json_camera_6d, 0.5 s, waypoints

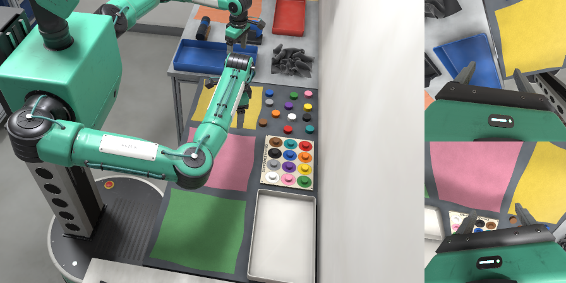R 81 -91 1354, 0 67 75, -23 -73 65, 89. L 98 -360 1581, 0 66 75, -57 61 -55, 89. Base. Camera 1092, 0 -66 -75
{"right": {"position": [0.081, -0.091, 1.354], "rotation": [-0.973, 0.172, -0.152, -0.230, -0.727, 0.647], "gripper": 0.089}, "left": {"position": [0.098, -0.360, 1.581], "rotation": [0.822, 0.427, -0.376, -0.569, 0.615, -0.546], "gripper": 0.089}, "base": [0.000, 0.000, 0.000]}

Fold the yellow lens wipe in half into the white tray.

{"right": {"position": [0.066, -0.092, 1.408], "rotation": [-0.783, 0.469, -0.409, -0.622, -0.584, 0.521], "gripper": 0.076}, "left": {"position": [0.093, -0.320, 1.600], "rotation": [0.511, 0.644, -0.568, -0.859, 0.383, -0.339], "gripper": 0.076}, "base": [0.000, 0.000, 0.000]}
